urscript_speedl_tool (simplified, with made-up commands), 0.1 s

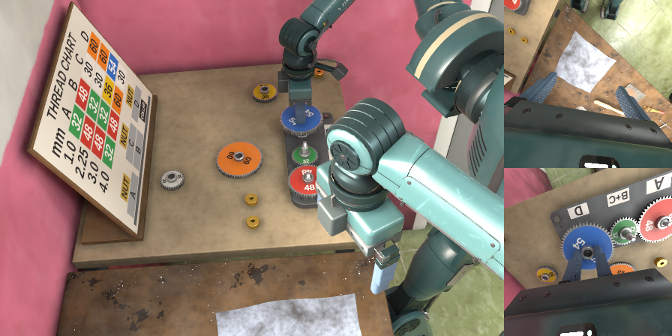R 41 898 900, 0 100 0, -2 0 -100, 24. L 82 630 385, 0 100 0, 45 0 -89, 110. Base. Camera 979, -6 77 64, 100 7 0

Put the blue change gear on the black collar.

right: speedl(in_tool([-0.001, -0.001, 0.051, 0.00, 0.00, 0.00]), a=5)
right: rq_move(224)
left: speedl(in_tool([0.000, 0.000, 0.000, 0.00, 0.00, 0.00]), a=5)
left: rq_move(0)
set_base([0.000, 0.000, 0.00])
